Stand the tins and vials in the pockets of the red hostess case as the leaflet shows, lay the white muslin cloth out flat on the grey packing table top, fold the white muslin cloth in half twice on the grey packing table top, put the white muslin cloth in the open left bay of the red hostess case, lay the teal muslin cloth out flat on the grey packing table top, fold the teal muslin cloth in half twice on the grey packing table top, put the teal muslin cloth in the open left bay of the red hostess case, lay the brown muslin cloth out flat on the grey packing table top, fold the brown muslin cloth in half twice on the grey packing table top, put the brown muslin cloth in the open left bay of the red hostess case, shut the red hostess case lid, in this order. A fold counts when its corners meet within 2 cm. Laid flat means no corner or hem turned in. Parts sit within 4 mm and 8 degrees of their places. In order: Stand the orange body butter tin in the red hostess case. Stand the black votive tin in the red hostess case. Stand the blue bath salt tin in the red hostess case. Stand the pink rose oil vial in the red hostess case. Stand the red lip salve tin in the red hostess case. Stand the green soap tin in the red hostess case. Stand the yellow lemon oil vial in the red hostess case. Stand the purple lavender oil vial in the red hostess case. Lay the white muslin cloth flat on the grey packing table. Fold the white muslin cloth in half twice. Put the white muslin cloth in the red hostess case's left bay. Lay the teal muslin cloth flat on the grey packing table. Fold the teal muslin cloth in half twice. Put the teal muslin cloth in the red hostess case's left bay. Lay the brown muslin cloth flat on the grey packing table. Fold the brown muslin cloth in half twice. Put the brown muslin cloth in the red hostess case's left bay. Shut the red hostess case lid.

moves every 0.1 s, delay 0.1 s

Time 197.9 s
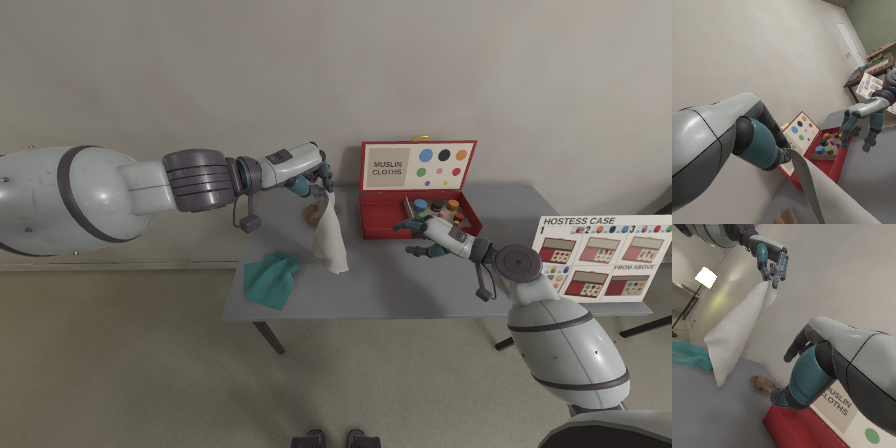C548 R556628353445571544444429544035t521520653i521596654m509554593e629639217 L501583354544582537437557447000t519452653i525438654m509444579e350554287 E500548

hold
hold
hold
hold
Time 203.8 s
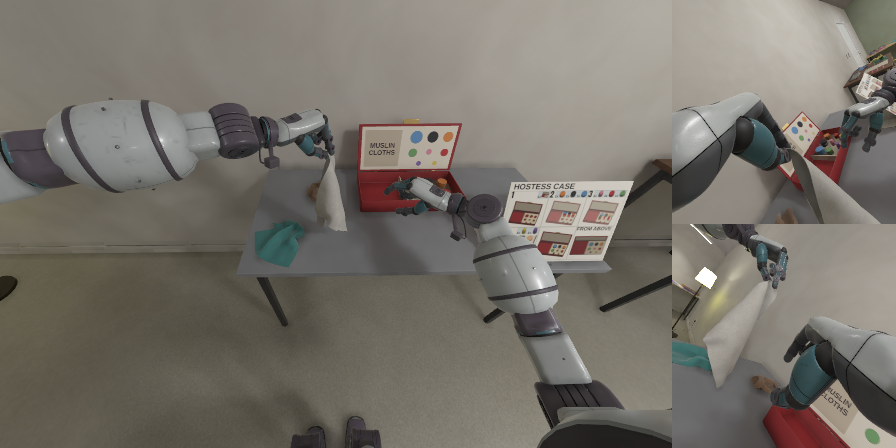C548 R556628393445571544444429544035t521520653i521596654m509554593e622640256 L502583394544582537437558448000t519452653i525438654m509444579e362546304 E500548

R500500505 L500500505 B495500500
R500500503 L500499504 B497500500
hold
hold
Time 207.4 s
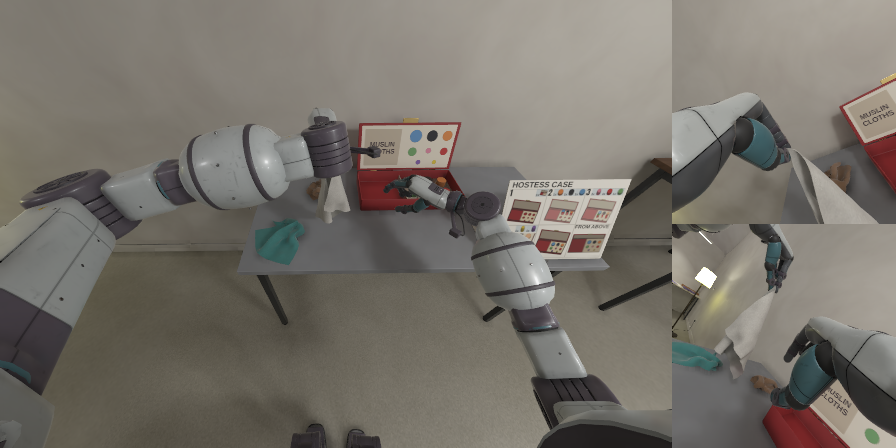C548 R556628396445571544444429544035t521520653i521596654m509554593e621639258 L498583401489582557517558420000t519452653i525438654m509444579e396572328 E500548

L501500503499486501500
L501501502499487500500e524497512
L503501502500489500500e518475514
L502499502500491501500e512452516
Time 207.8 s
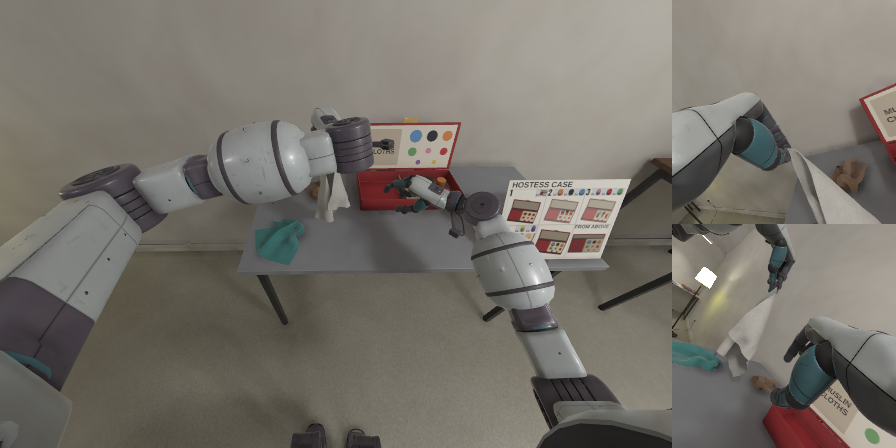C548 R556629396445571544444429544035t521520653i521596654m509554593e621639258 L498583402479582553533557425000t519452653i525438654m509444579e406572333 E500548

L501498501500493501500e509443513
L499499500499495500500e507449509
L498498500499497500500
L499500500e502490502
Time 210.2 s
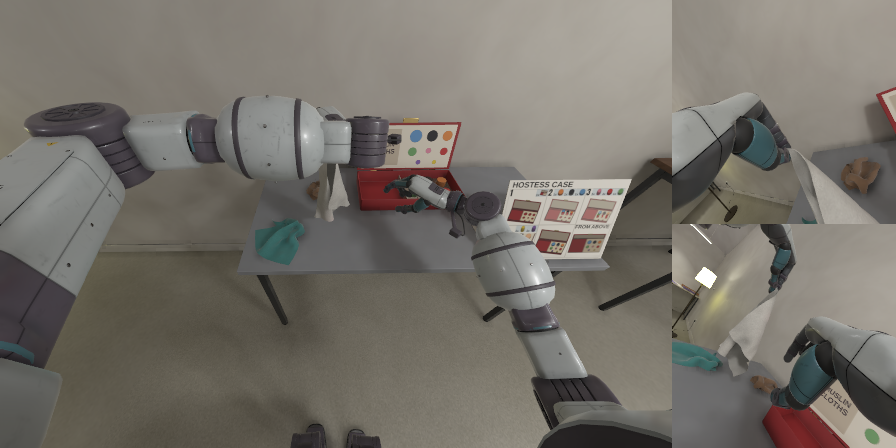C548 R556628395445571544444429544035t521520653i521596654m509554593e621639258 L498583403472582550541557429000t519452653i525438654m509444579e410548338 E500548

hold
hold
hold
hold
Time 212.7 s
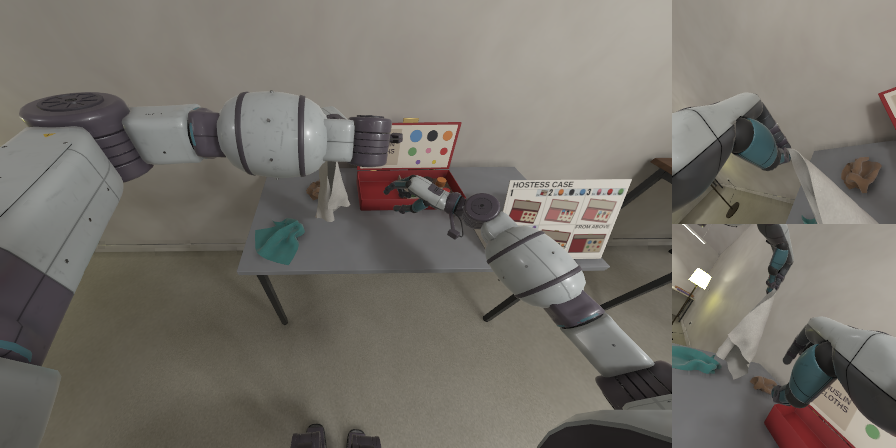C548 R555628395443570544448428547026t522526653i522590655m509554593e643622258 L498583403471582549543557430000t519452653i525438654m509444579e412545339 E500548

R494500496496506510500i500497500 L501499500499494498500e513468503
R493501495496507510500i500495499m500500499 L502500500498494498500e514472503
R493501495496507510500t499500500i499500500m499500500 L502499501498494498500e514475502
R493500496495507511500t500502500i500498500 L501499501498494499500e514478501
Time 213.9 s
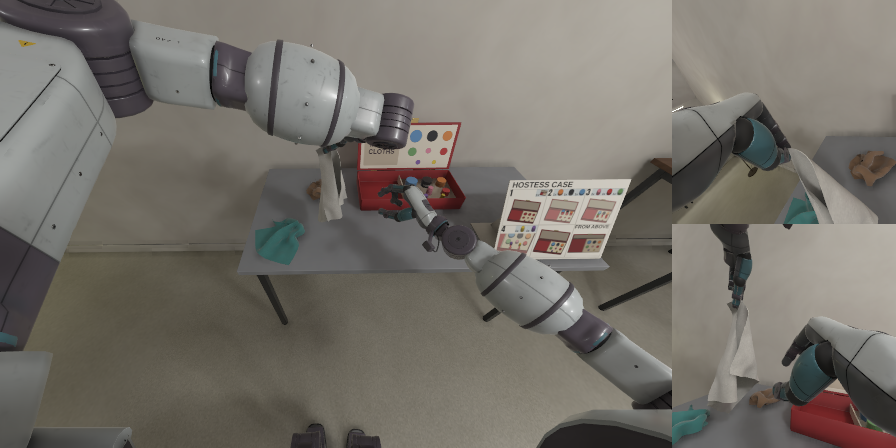C548 R546627390431550552500428570020t521530653i523586654m508554593e649617252 L499583403466587536563550440000t519452653i525438654m509444579e428517341 E500548

R492500495496507511500e504493505 L501499500499494498500e510490500
R492500495496507510500e500500502 L501498500498494499500e510491500
R492502494495507510500 L501500500498495499500e510493500
R493499495495507510500 L502498501499495498500e510491499
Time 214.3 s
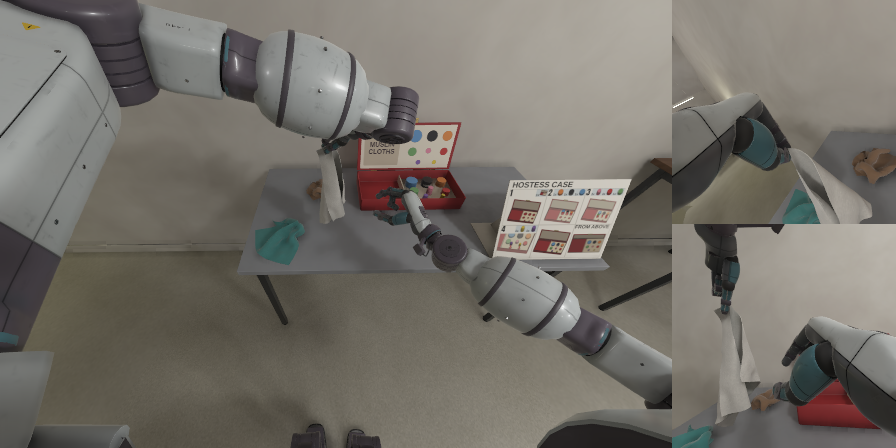C548 R543628388430543556519435573020t521530653i523586654m508554593e652612254 L500583403465588532569547445000t519452653i525438654m509444579e433514341 E500548

R492500495495507510500 L501499501499494498500e510492499
R492501495495507510500 L501501500498494498500e510494500
R492500495496507510500 L502500500498494498500e510494500
R492500495496507510500 L501499501499494498500e509495500
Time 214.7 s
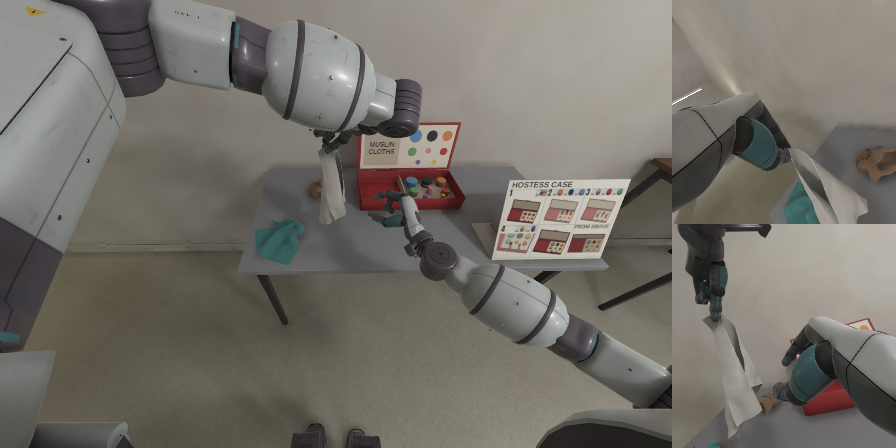C548 R540628386430537561536445575020t521530653i523586654m508554593e649616254 L500583403465590527575544450000t519452653i525438654m509444579e437510341 E500548

R492500495495507510500 L501499501499494499500e509495500
R492499495495508510500 L501499500499494499500e509495500
R492500495496508510500 L501500500498494498500e509495499
R492500495496507510500 L501500501498494498500
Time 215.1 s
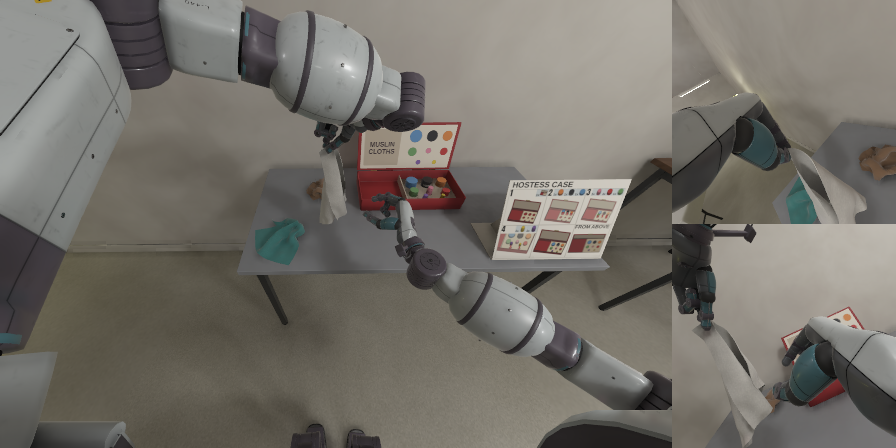C548 R537627384432531566552456574020t521530653i523586654m508554593e645621253 L500583403465591522580542457000t519452653i525438654m509444579e441508340 E500548

R492499496495507511500 L501499501499495498500e509495499
R492501495495507511500 L501501500499495499500
R492500495496507510500 L501499501499494499500e509495500
R492499496496507510500 L502500501498494498500e509495500
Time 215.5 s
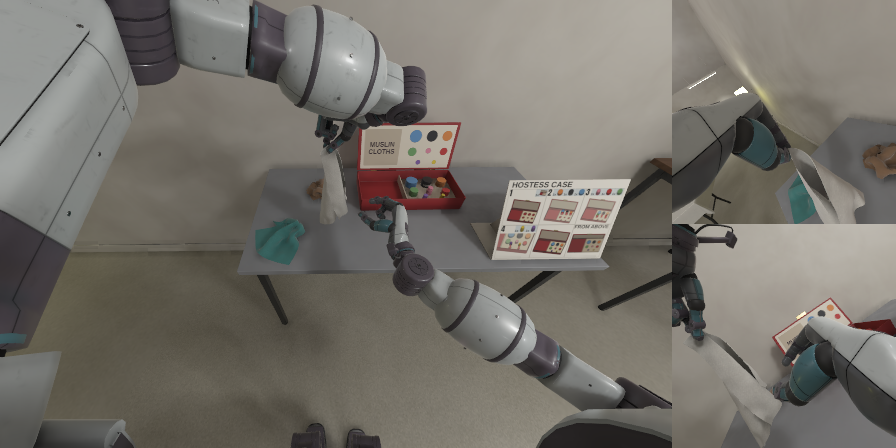C548 R534627382434525571563469571020t521530653i523586654m508554593e638629252 L501583403465592519584539462000t519452653i525438654m509444579e444507341 E500548

R492500496495508510500e476521495 L501500501498494498500
R492499496495508510500e472523491 L501498500499494498500e508496499
R491500495495507510500e472522491 L500499500499494499500
R492500495496507509500e476518494 L501500500499495499500e508497499
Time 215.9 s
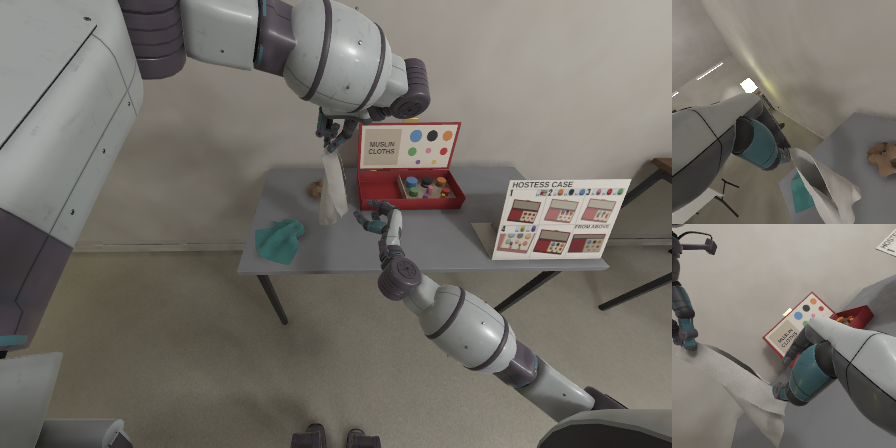C548 R531627380438521576575484565020t521530653i523586654m508554593e628637249 L501583403466593514588536469000t519452653i525438654m509444579e447505340 E500548

R494500496496506508500e480514497 L501500501499496499500
R495499497497505507500 L501498501499497499500e505495498
R496501498498503505500 L500502500499497499500e505494498
R498499499499502503500 Le506493498
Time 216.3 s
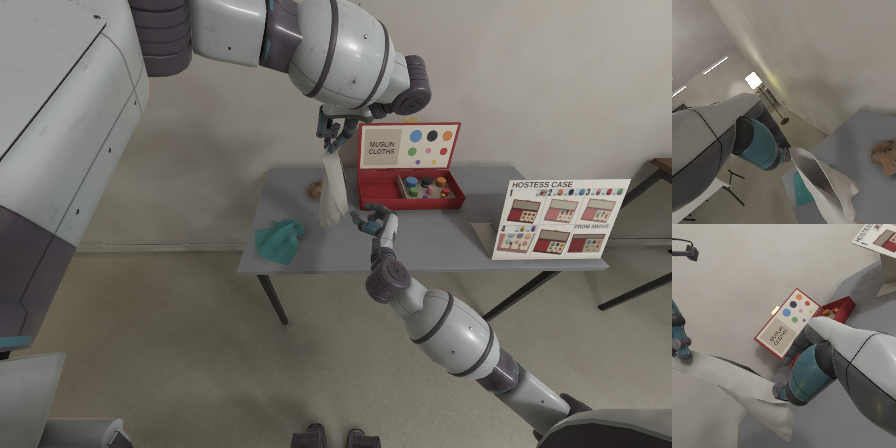C548 R528627378443518580581498558020t521530653i523586654m508554593e620644247 L501583403467594509590534474000t519452653i525438654m509444579e450504340 E500548

hold
hold
L500500500
R499500500
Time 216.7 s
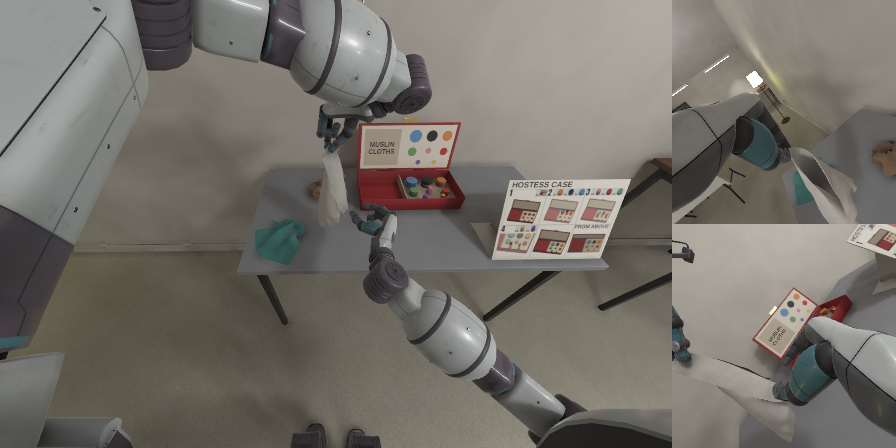C548 R528627378444517581582500557020t521530653i523586654m508554593e618645247 L501583403467594509591534475000t519452653i525438654m509444579e451502339 E500548

hold
hold
L500499500
hold
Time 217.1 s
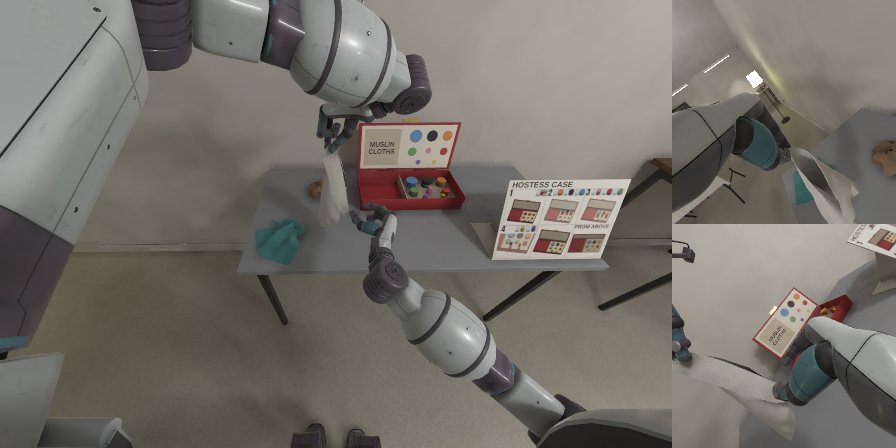C548 R527627378444517581582500557020t521530653i523586654m508554593e618645247 L502583403467594509591534475000t519452653i525438654m509444579e451502339 E500548

hold
hold
hold
hold
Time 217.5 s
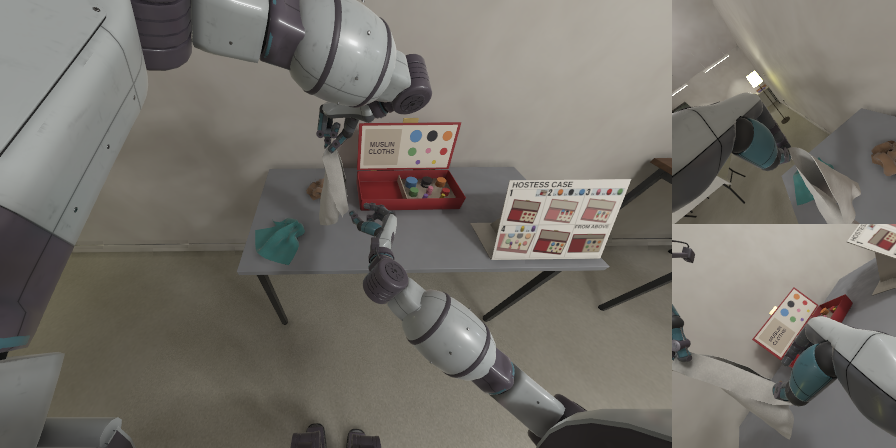C548 R527627378444517581582500557020t521530653i523586654m508554593e618645247 L501583403467594509591534475000t519452653i525438654m509444579e451502339 E500548

hold
hold
hold
hold
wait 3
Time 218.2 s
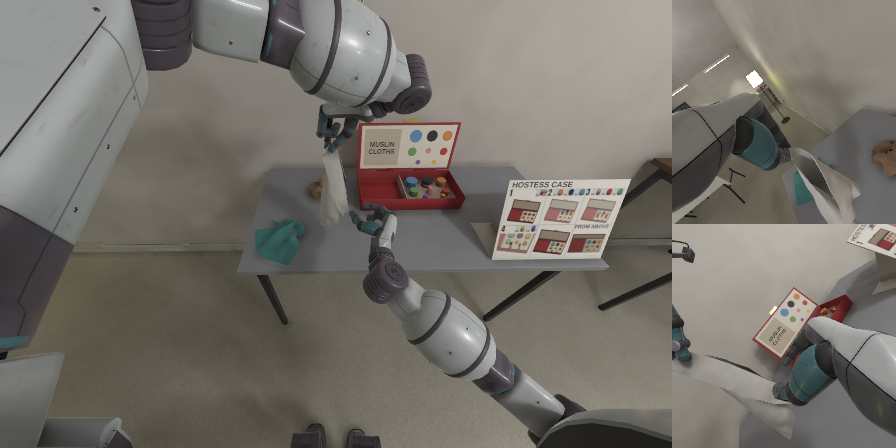C548 R527627378444517581582500557020t521530653i523586654m508554593e618645247 L501583403467594509591534475000t519452653i525438654m509444579e451502339 E500548

hold
hold
hold
hold
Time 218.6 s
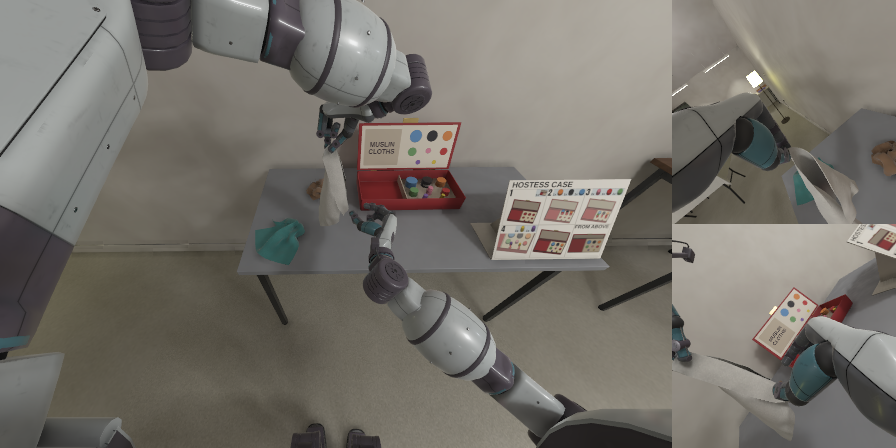C548 R527627378444517581582500557020t521530653i523586654m508554593e618645247 L501583403467594509591534475000t519452653i525438654m509444579e451502339 E500548

hold
hold
hold
hold
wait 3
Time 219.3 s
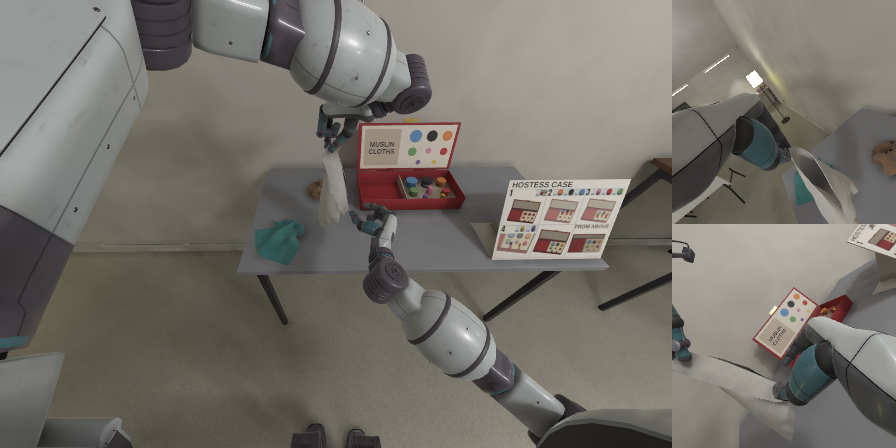C548 R527627378444517581582500557020t521530653i523586654m508554593e618645247 L501583403467594509591534475000t519452653i525438654m509444579e451502339 E500548

hold
hold
hold
hold
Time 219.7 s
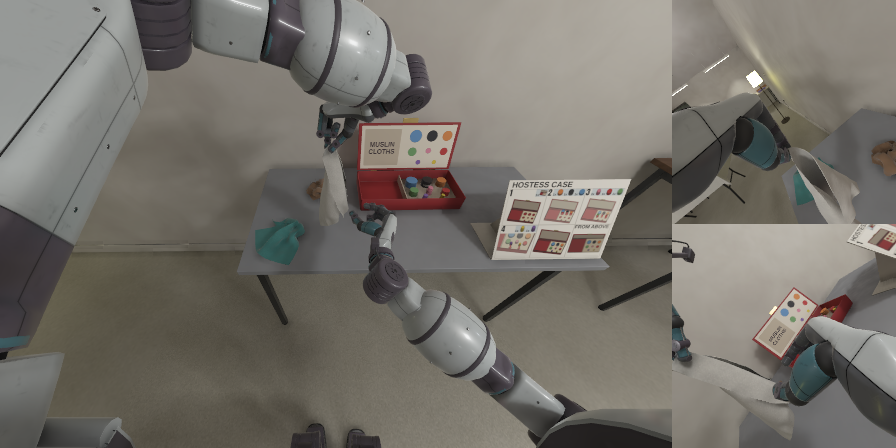C548 R527627378444517581582500557020t521530653i523586654m508554593e618645247 L501583403467594509591534475000t519452653i525438654m509444579e451502339 E500548

hold
hold
hold
hold
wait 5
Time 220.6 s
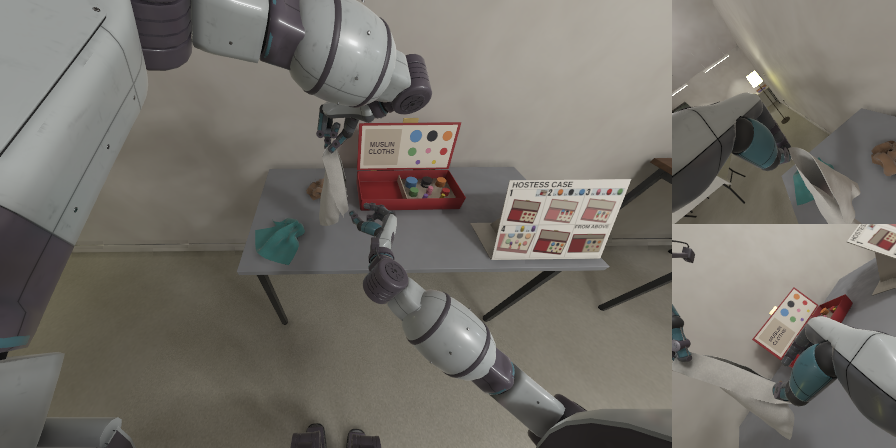C548 R527627378444517581582500557020t521530653i523586654m508554593e618645247 L501583403467594509591534475000t519452653i525438654m509444579e451502339 E500548

hold
hold
hold
hold
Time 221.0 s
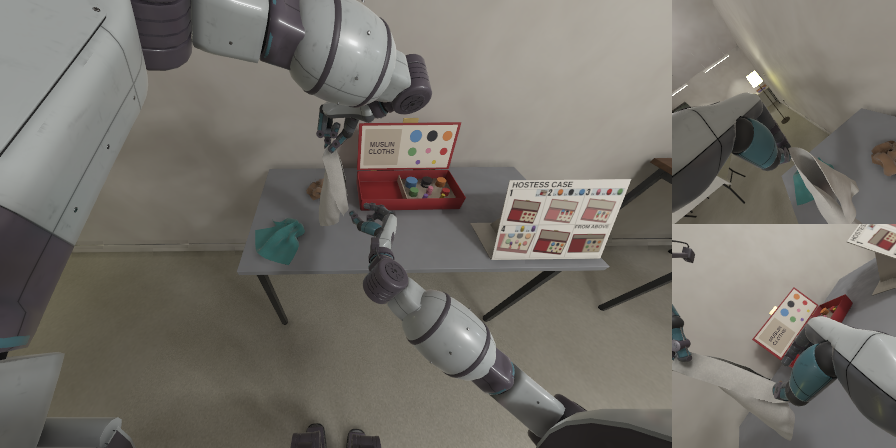C548 R527627378444517581582500557020t521530653i523586654m508554593e618645247 L501583403467594509591534475000t519452653i525438654m509444579e451502339 E500548

hold
hold
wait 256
R499497504500499500500t500504500i500498500
R499495508500497500500i500497500
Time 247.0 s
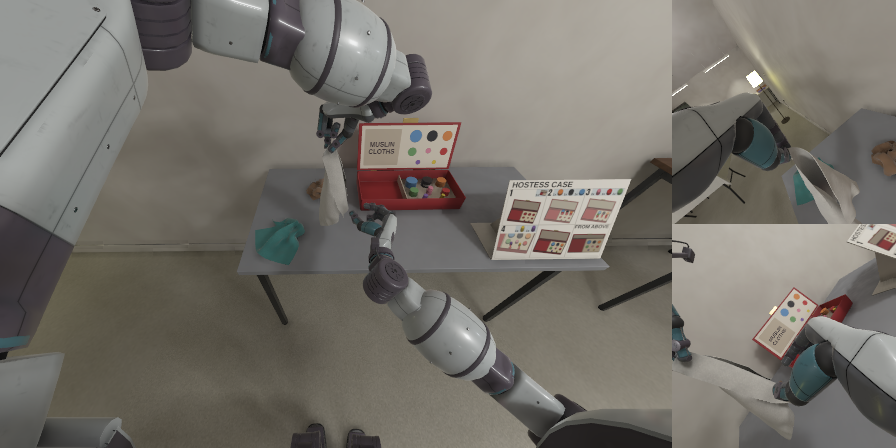C548 R527627378444517581582500557020t521530653i523586654m508554593e618645247 L501583403467594509591534475000t519452653i525438654m509444579e451502339 E500548

R499492513500494500500
R499490518500492500500t500504499i500497500m500500499
R499487522500491499500t500501500i500501500m500500499 L500500501
R498486525500490499500t500501500i500499500
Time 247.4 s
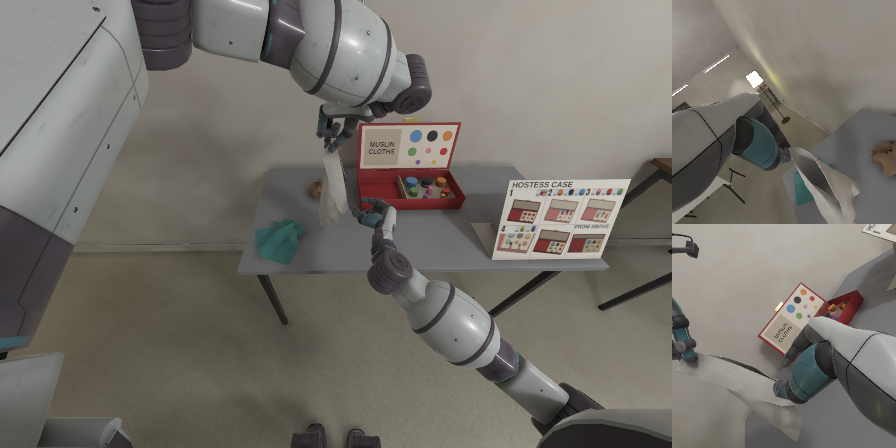C548 R527624382439517577578500562015t522534653i523584654m508554593e621641252 L502583403467594509591534475000t519452653i525438654m509444579e451502339 E500548

R498485526500489500500t500505499i500495499m500500498
R498485526500489500500t500499500i500501500m500500501
R499485525500489499500i500500501m500500501
R498486525500489499500e522465533
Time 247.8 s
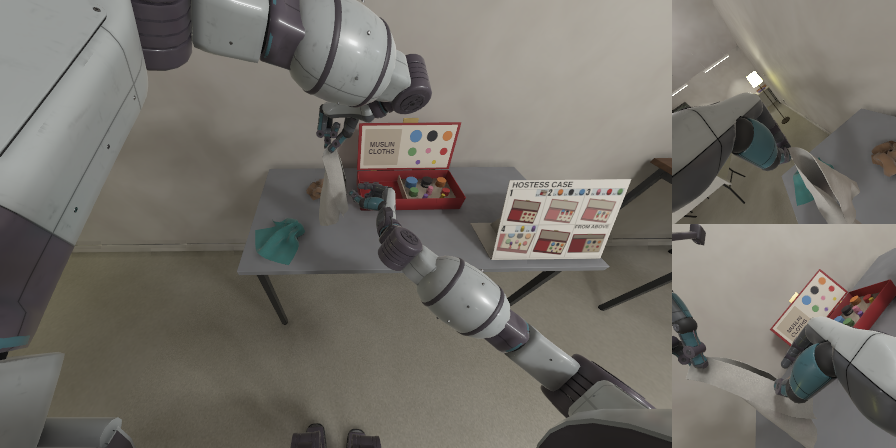C548 R525618393428517568569500573010t522537653i523581654m508554591e628633264 L501583404467594509591534475000t519452653i525438654m509444579e451502339 E500548

R498487522499490500500e529453538
R498490518499492500500e530447538
R500494513499494499500e523455529
R501495509499496499500e514468519
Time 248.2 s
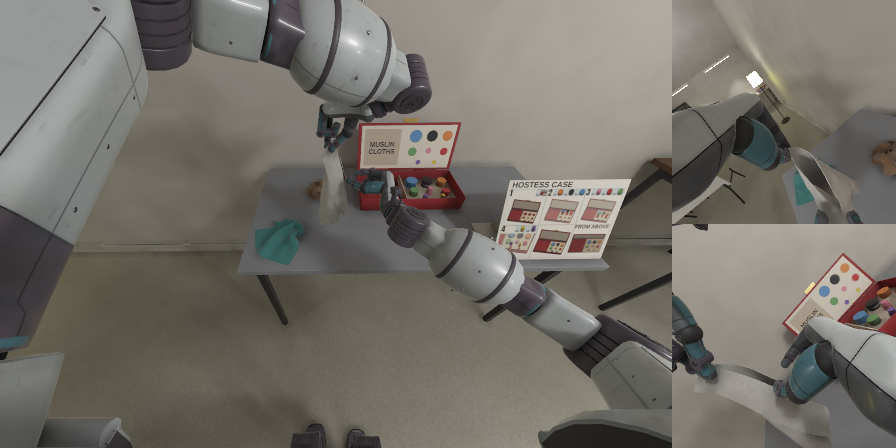C548 R523612402419516557557500582014t521534653i523582655m508554593e638616278 L501583403467594509591534475000t519452653i525438654m509444579e451502339 E500548

R501497504e508482510
hold
R500500500500499500500
R500499501
